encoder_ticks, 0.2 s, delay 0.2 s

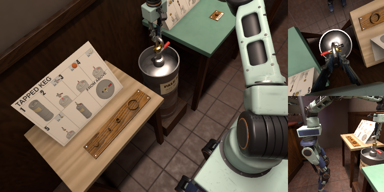R joints 54 69 63 65 -58 76 9, 605 -271 199, 1 1 -100, 12 99 1, 21. Torso joints 412. Base. Camera 103 259 894, 41 -30 -86, -74 -66 -12
2659,2834,2768,2782,1384,2918,2150,21,412,0,0,2048

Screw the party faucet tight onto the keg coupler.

2634,2801,2692,2777,1456,2887,2677,1,413,0,0,2048
